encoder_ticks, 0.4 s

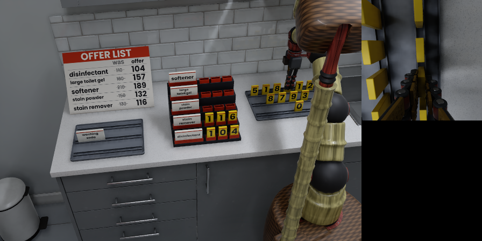R joints 30 33 18 62 1 66 -100, 659 -364 56, 1 1 -100, 94 -35 1, 11. Torso joints 150. Base. Camera -540 814 1142, 70 -33 -63, -45 -89 -3
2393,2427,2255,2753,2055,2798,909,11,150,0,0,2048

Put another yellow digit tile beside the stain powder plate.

2392,2416,2239,2745,2055,2833,911,0,150,0,0,2048
